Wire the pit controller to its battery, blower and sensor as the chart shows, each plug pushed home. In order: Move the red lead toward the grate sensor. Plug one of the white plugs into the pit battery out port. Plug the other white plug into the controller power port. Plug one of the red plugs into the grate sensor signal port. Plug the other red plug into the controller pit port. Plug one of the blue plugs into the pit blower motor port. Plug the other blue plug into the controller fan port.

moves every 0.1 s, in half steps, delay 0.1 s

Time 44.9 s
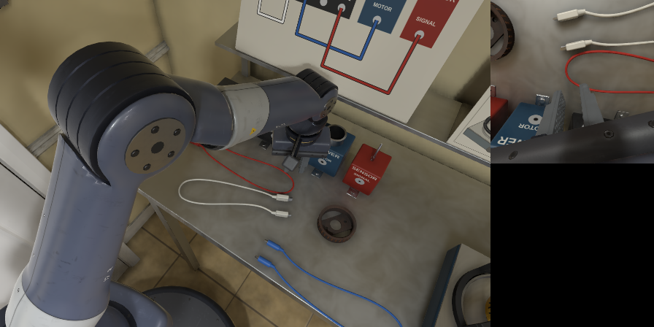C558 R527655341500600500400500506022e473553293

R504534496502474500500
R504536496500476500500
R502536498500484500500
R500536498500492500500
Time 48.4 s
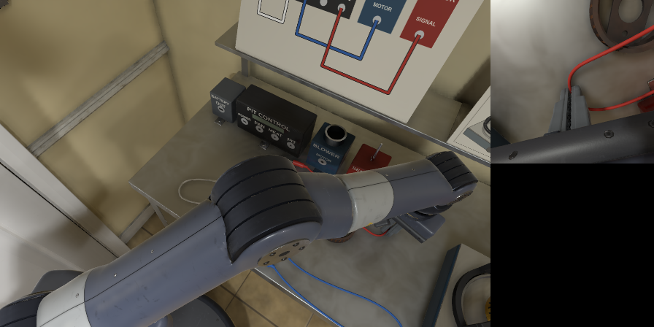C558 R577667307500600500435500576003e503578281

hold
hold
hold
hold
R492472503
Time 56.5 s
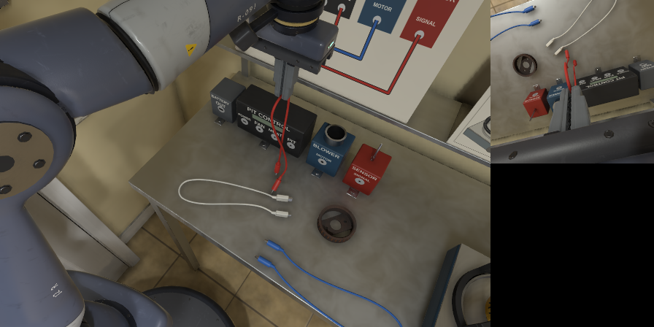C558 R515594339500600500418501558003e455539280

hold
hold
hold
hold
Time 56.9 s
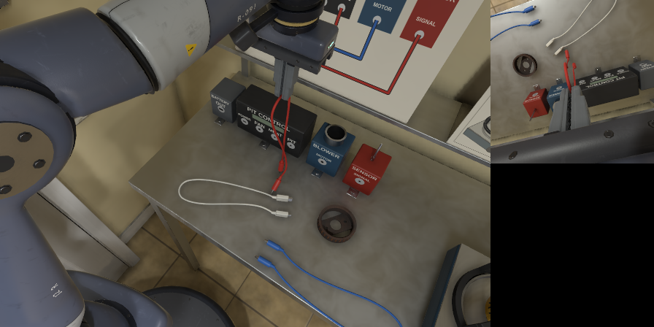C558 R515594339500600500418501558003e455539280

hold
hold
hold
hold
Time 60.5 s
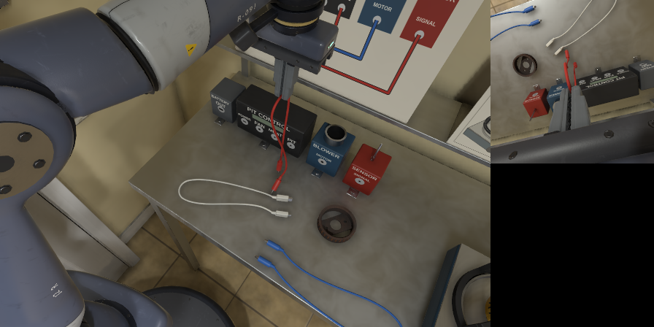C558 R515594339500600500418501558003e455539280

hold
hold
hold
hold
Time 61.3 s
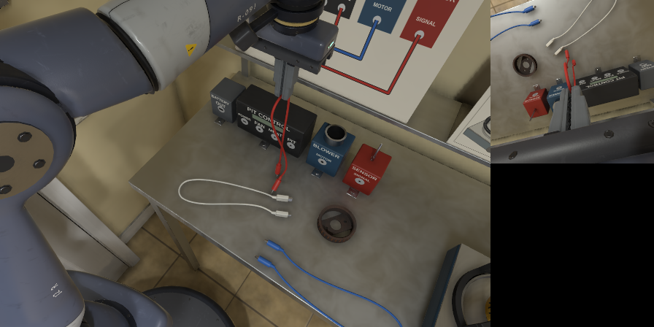C558 R515594339500600500418501558003e455539280

hold
hold
hold
hold
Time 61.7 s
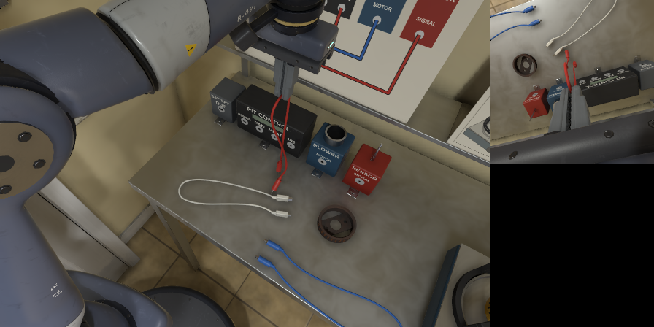C558 R515594339500600500418501558003e455539280

hold
hold
hold
hold
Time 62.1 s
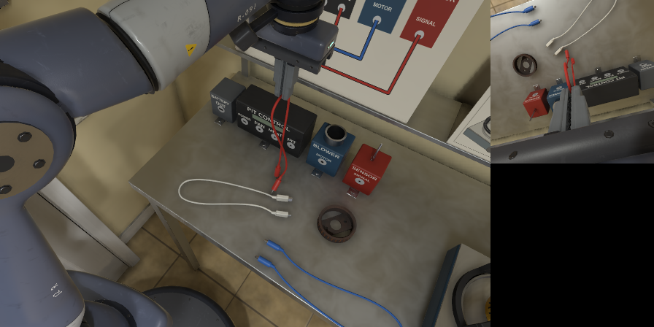C558 R515594339500600500418501558003e455539280

hold
hold
hold
hold
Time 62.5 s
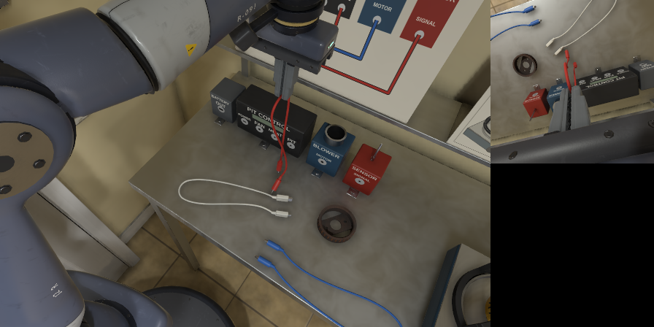C558 R515594339500600500418501558003e455539280

hold
hold
hold
hold
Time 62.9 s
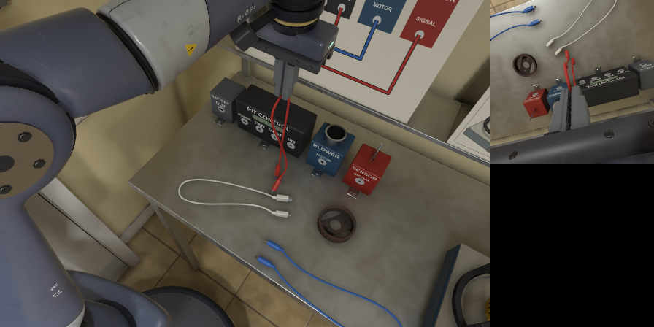C558 R515594339500600500418501558003e455539280

hold
R495480507
R488462515
R480460522500498500500
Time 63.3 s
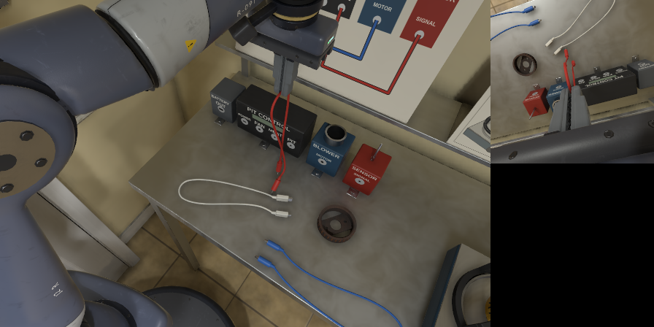C558 R514591340501600500418501558003e455539281

R474468525
R469476527
R465484528
R472502521
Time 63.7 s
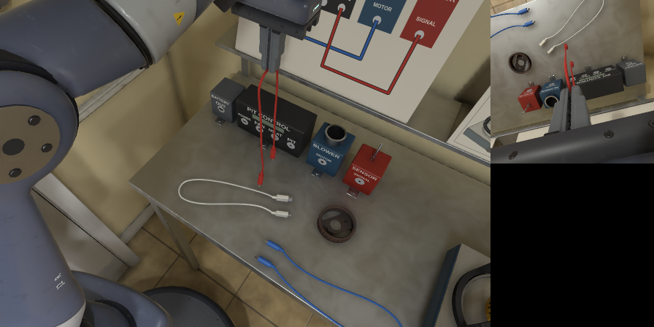C558 R509585345501600500418501557003e454540283

R483520510
R504532496500502502500
R519536486
R530536481502502500500
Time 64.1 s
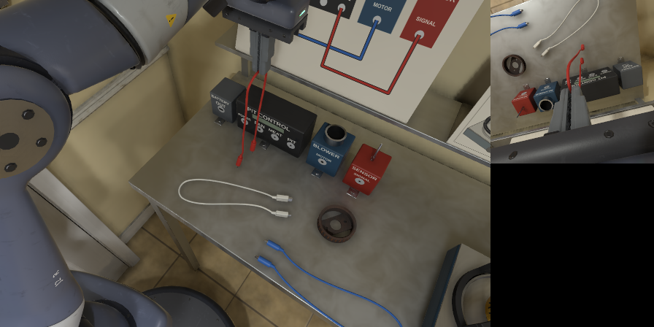C558 R507589348500600499418500557003e453540284

R536534476
R549536469500504500500
R564540461
R576542454500504500500
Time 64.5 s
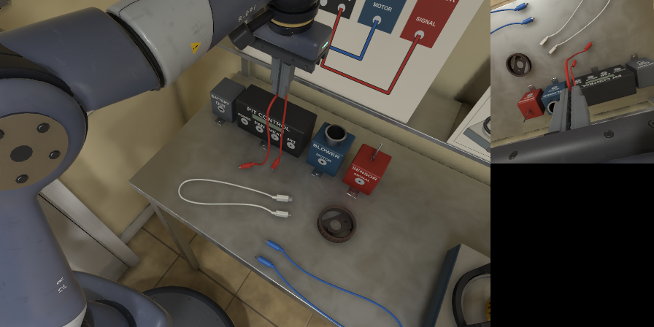C558 R516598342500600500419500559003e456540283

R581544451500506498500
R583544451500506498500
R581546451500504498500
R580550453500504498500
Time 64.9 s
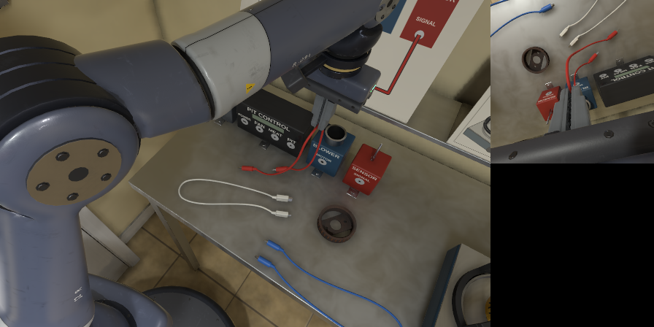C558 R531606333500600500421500562003e465543282

R576554456500504500500
R576560456500504500500
R570564458500506498500
R566570461500506498500
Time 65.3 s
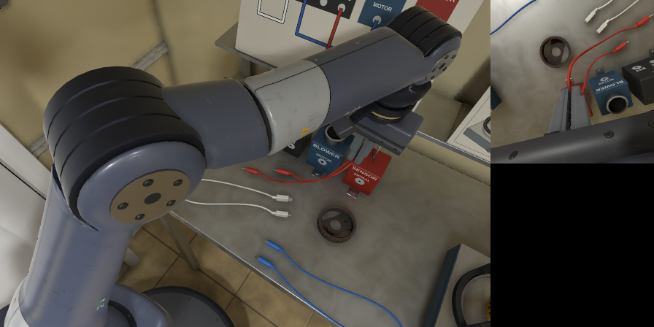C558 R550620322500600500423500564003e476550282

R563572463
R559578466500504500500
R553582468500506498500
R547586473500504498500
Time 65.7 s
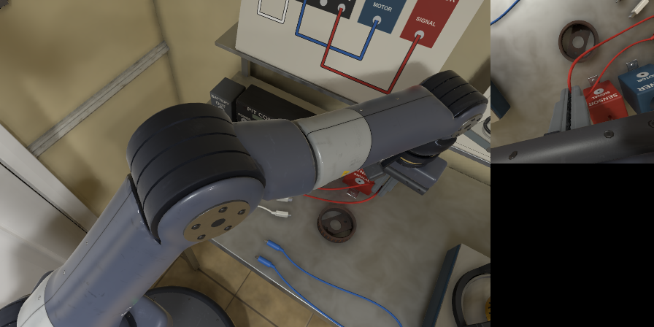C558 R564637315499600500426500567003e488559281

R540588476500504498500
R534594478500504500500
R526592483500504500500
R517578488500504498500
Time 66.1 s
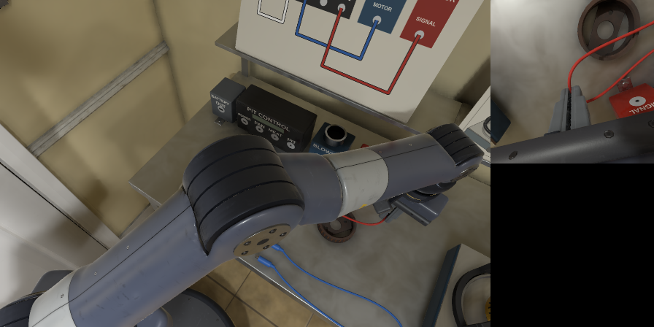C558 R572657310499600500428500569003e497569281

R507556493
R502530498
hold
hold
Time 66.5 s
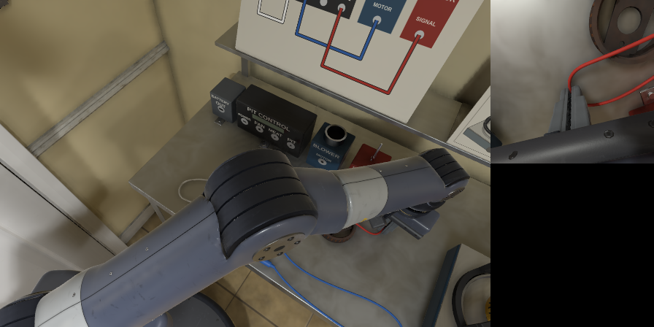C558 R575667309500600500429501570003e502576282

hold
hold
R498498498500500500516
hold
hold
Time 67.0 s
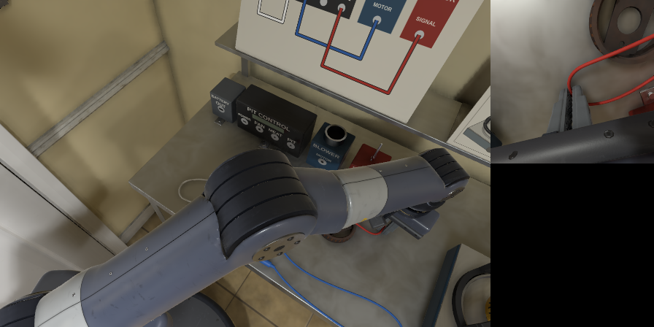C558 R575667309500600500429501570010e502576282

R498498500
hold
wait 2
R489472495502506502500
R479442492507512505500
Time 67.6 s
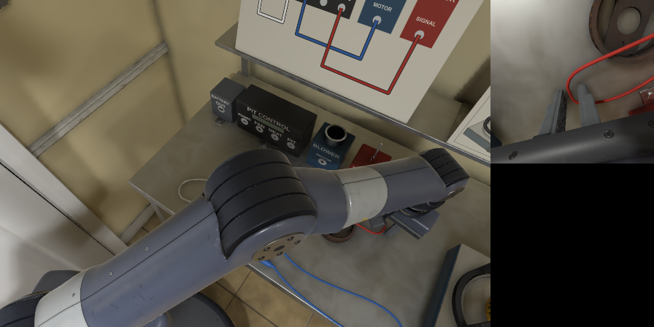C558 R574667309500600500429500571019e502576282

R459424496511526509500
R438424502515540512500
R419438515520548514500
R404458524524548514500
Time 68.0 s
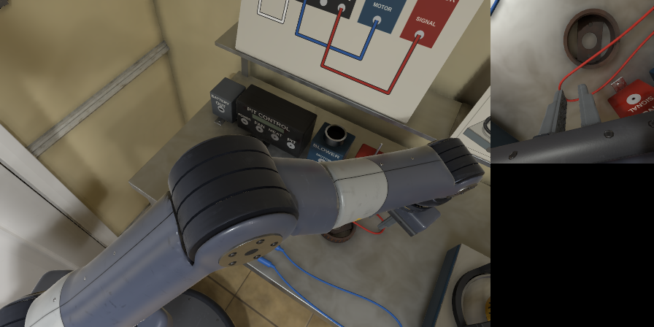C558 R564651309495599510447489584019e495565278

R397478533525548511500
R397488537525548509500
R397496539525546507500
R401502536525544505500
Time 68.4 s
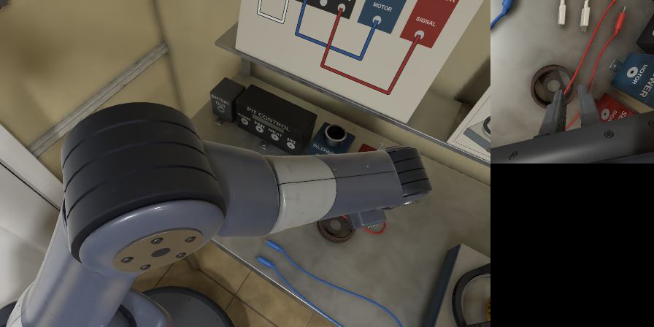C558 R543648316495595531481469593019e481550273

R409514534524544503500
R419528529522542500500
R446538518516532498500
R473540509510520499500
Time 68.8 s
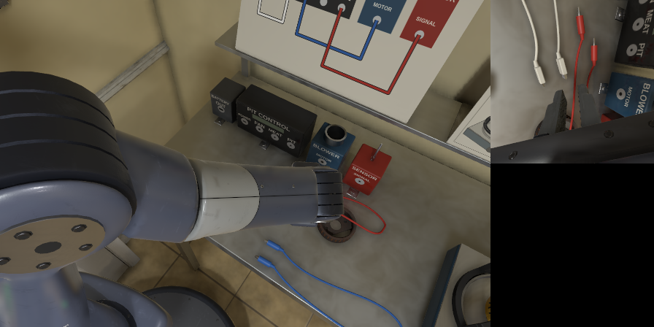C558 R526651323504589545508455589019e468542271

R492526503506510501500
hold
R500500498500500500500
hold
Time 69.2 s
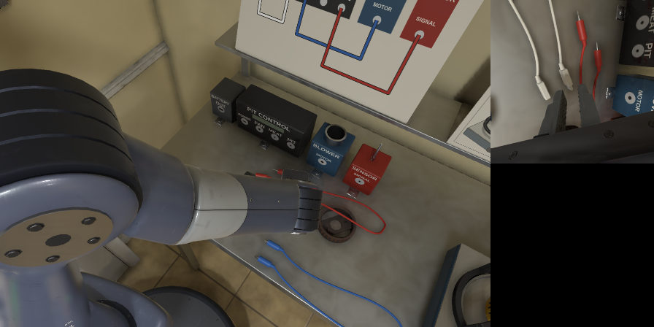C558 R522657324509587549516450585019e468542272

R498502500
R488514505500496500500
R481526510500494500500
R485532510
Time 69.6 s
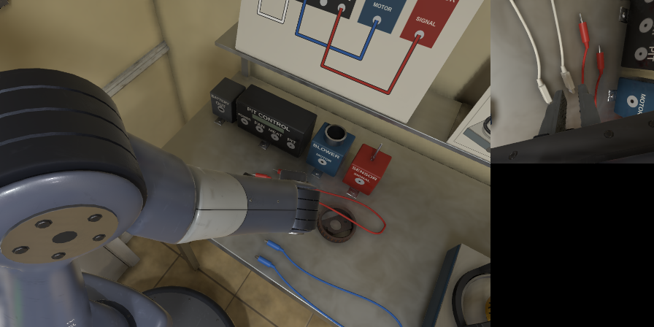C558 R521659325508587549515450585019e469542273

R492530505500498500500
R496526500
R498518500
R500510502
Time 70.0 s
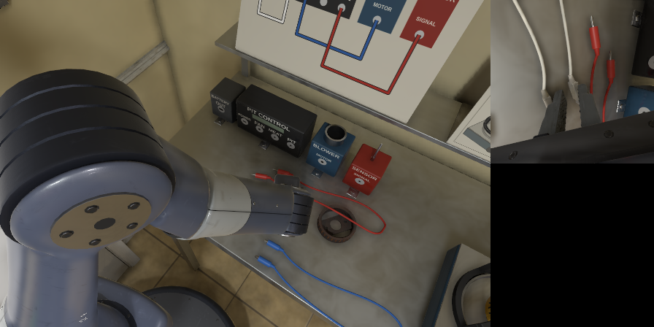C558 R519665326508587549513450586019e472545276

R501506506
R501508512
R502510516
R501510514
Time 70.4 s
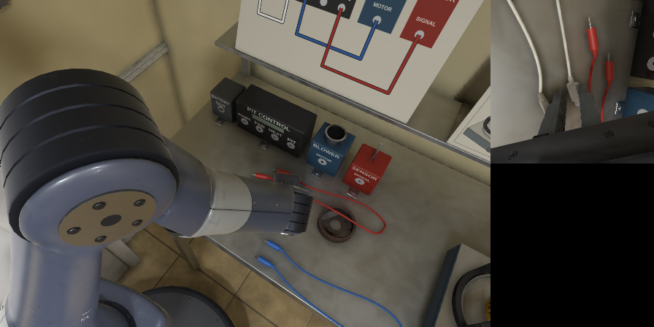C558 R520665328508586550513449585019e473546277

R501508510496498500500
R499508506484498502500
R499510508472500505496
R499510508466500506500
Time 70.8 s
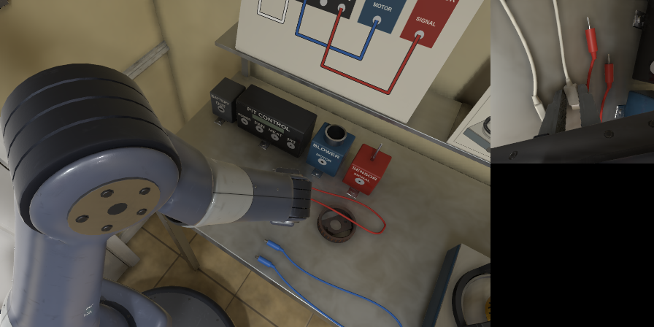C558 R520666329507590543513457589019e473546279

R499510506466500506500
R500510504466500506500
R500508504466498506500
R498508502466498506500
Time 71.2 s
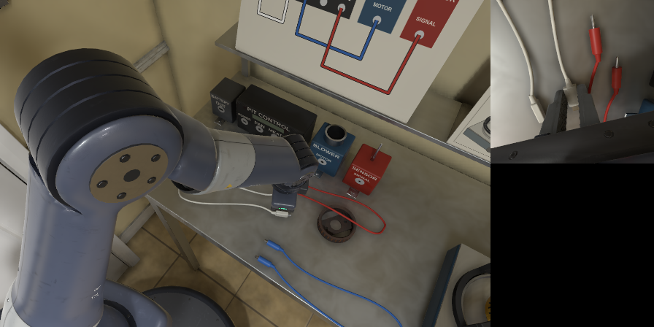C558 R520667330503598521515479597017e472548285

R498510500468500505492
R500508500480500502492
R500508500494500501492
hold
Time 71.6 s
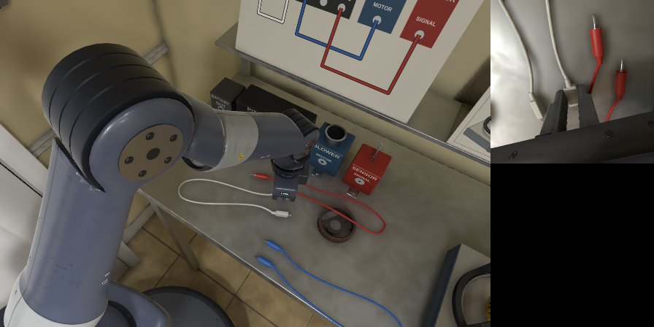C558 R520667330500600500515500599016e473552291

hold
R494480503500494500500
R485452512500484500500
R465436528500472500500
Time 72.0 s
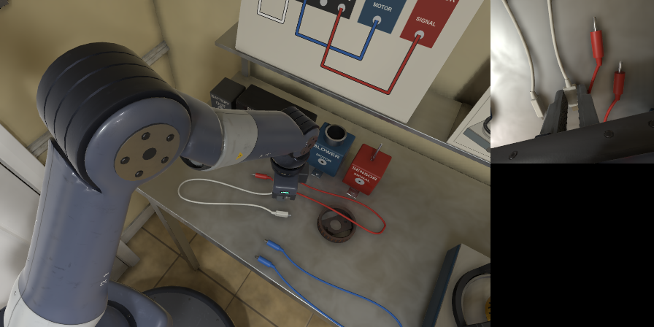C558 R520666331500600500513500599016e472551291

R444440544500462500500
R429456556500458500500
R422474562500456500500
R419488567500454500500
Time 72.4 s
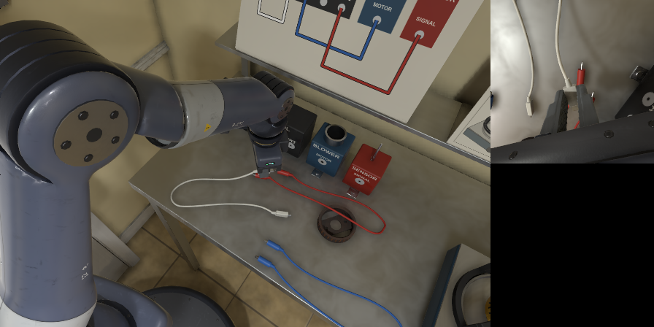C558 R509654340501600500487500599016e463546290

R420494565500456502500
R419496567500456502500
R421498567500456502500
R423500570502456500500
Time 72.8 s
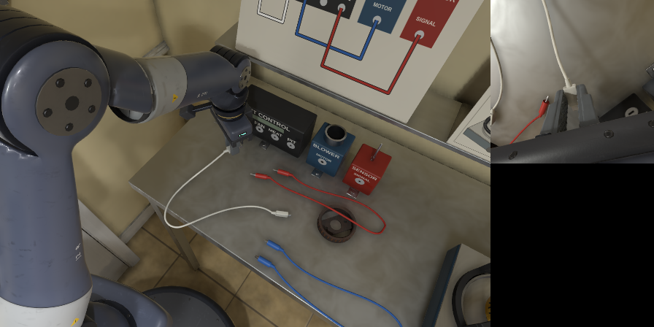C558 R489652356501600499451501587016e455546296

R431506574502456500500
R450514582500458502500
R469522584500460502500
R491524567502470500500
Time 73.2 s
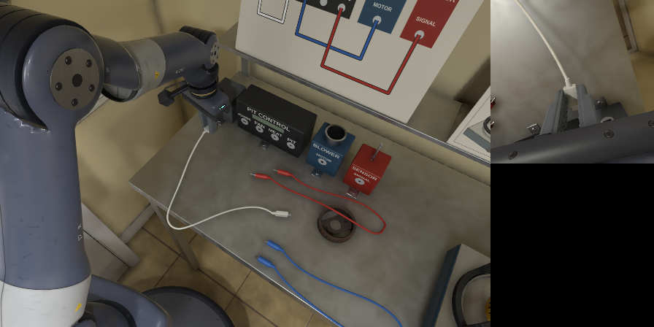C558 R477654371501600500428501570016e450551306

R507520548502480500500
R510510523
hold
R502498498502500500500
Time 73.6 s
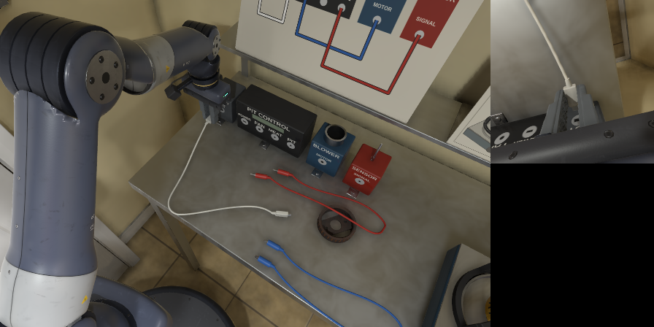C558 R477658383500600500418500557016e451558314

hold
hold
R509500505
R516500514
R516500516502500500500
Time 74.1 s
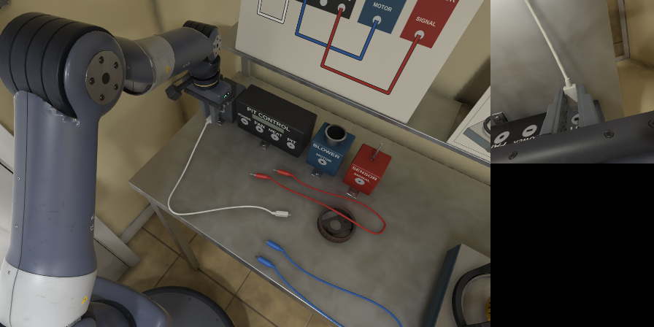C558 R478658383500600500418500557016e451558315

R511500513
R509498511
R511500513
R514500517
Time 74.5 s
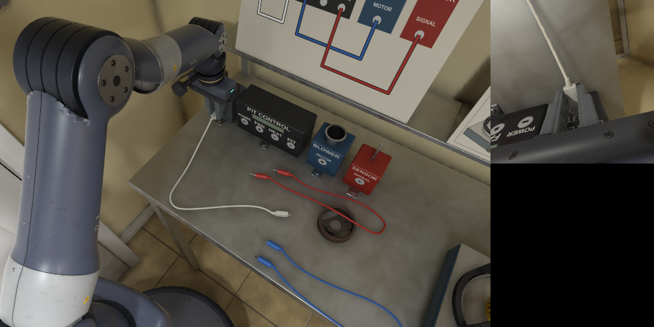C558 R480658386500600501418500557016e453561317

R514500519
R512500515
hold
hold
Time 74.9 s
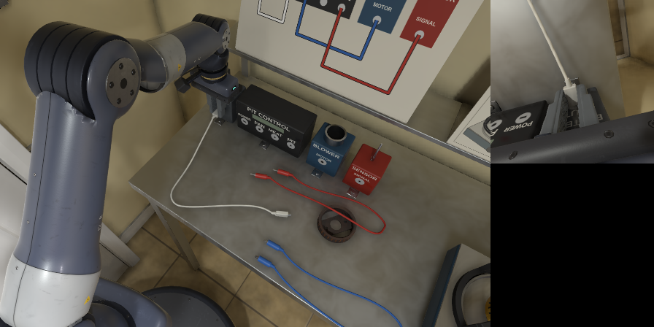C558 R481658388499600499418500557016e454563318

R502502502
R497500494504500498500
R497500492
hold
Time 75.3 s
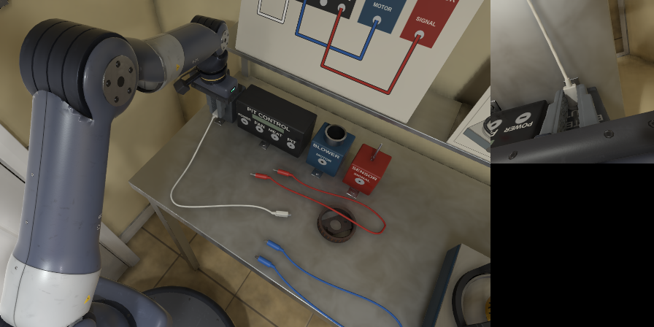C558 R481658388501600501418500557016e453562317

hold
R497500494498500500515
hold
hold
hold
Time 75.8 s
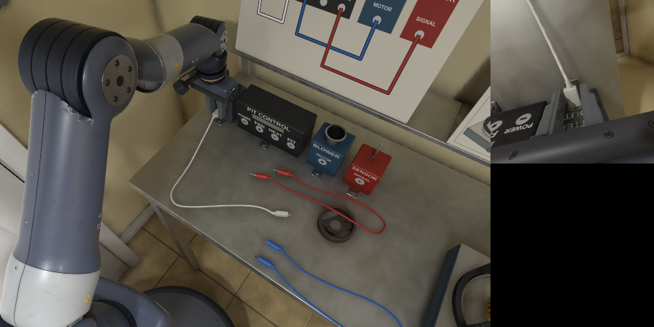C558 R481658387501600501418500557023e453562317

hold
hold
R499472490500504498484
R498444480498510496500
R506428461493522493500
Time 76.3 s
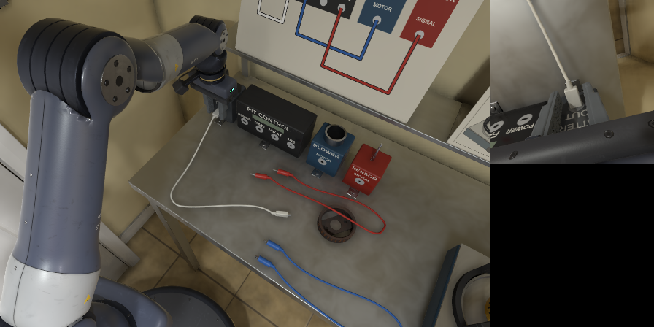C558 R481657386501600500418501558028e453560316

R520430446489532489500
R539448430487538487500
R556476418485540488500
R565496415485540488500
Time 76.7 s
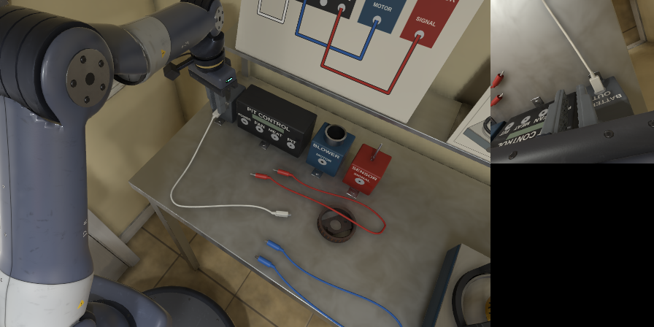C558 R485643376507599493433511573015e451553308

R567506415483540490500
R568512416483540492500
R568512418483540492500
R568512418481540494500
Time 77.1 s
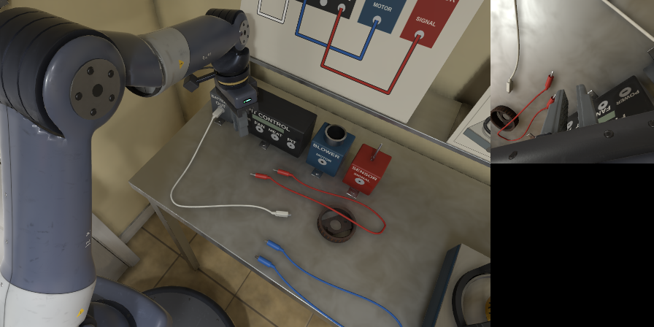C558 R499644357510597478459524588015e456551304

R566512417481538494500
R566514417481538496500
R560518419482538498500
R552528422482538498500
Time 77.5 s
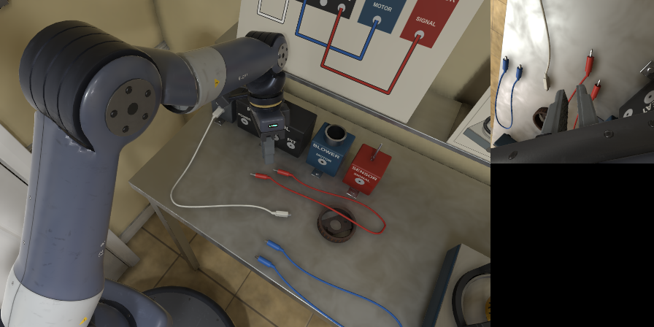C558 R513647340505593463487538592015e465554302

R543538427482534500500
R524540445486526499500
R508534463492516499500
R500520482496506500500
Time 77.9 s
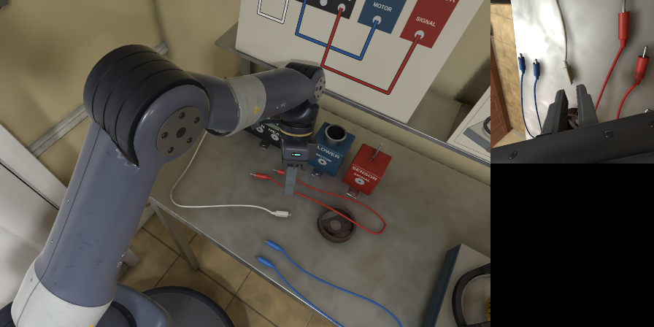C558 R523654325494587452510549587015e475561302

R499506494
R500500498500500500500
hold
R498500496
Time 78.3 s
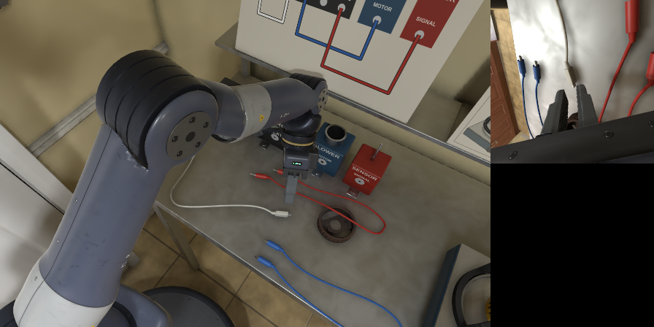C558 R523657323493586450513550585015e477562302

R487510489
R478524480
R482530482500498500500
R491530489
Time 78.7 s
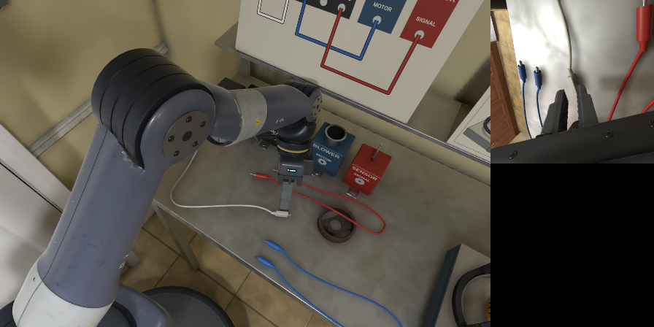C558 R520660321493586450512550585015e476561302

R496526496
R498520498
R498510496
R497506492502500500500
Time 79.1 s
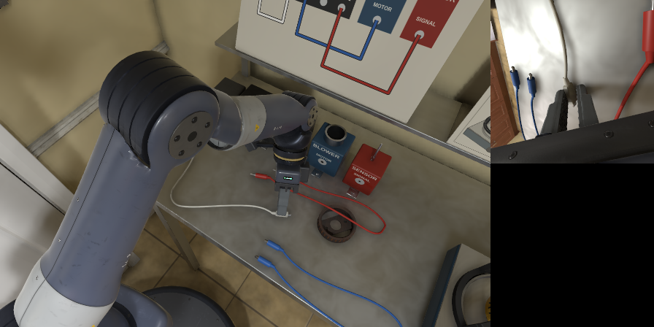C558 R519665320493586450512551585015e477562303

R497506488
R496508484
R497506486
R497504490504500500500
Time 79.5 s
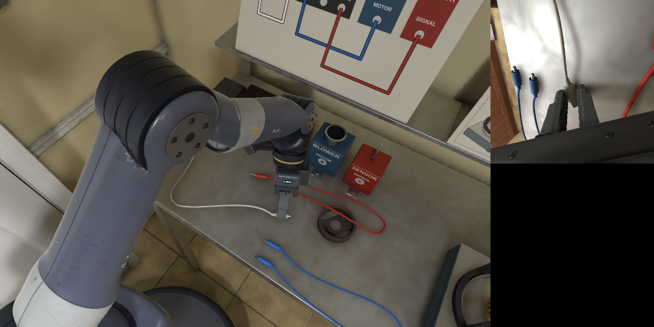C558 R519666318493586450512550586016e477562302

R497504490514500499500
R499506492526500497497
R499506492534502496495
R499506494536502496500
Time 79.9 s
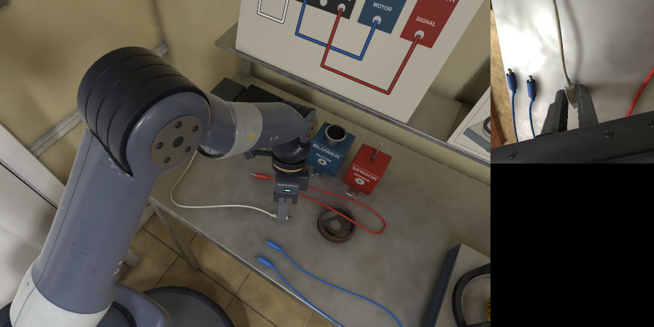C558 R519666317495593463512538592014e475557298

R500506496534500496500
R500506498534500496500
R500506498534500496500
R500506498532500495500
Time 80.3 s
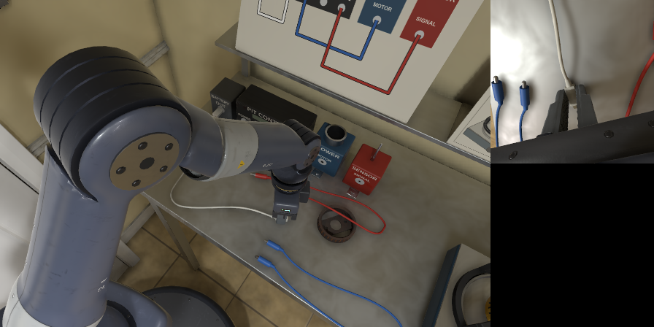C558 R519667316498599488513512598013e473550289

R500506498520500496500
R500504498506502499500
R500504498500500502508
R500504498500500500490
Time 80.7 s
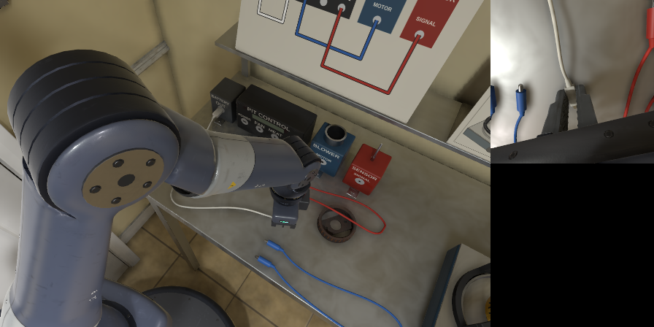C558 R519667316500600500514500599013e471547284

hold
hold
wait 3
R494474505500492500500
R490444515500482500500
